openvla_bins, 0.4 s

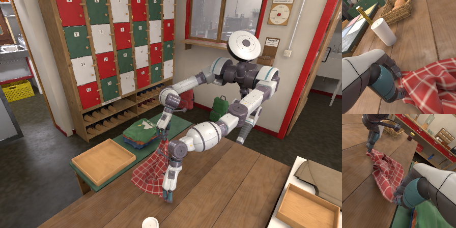R -47 154 1268, -2 86 51, -61 40 -68, 0, tips 22 47 154, 31 64 155, 6 62 154. L -10 419 1020, 1 79 62, 20 -61 77, 35, tips 21 -30 153, 30 -85 155, 6 -86 154. Base. Camera 902, 2 -86 -51

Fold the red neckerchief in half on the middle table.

133 123 132 128 128 128 0 128 128 128 128 128 128 128 128 128 128 128 128 128 128 128 80 128 128 128 128 128 127 128 128 128 128 128 128
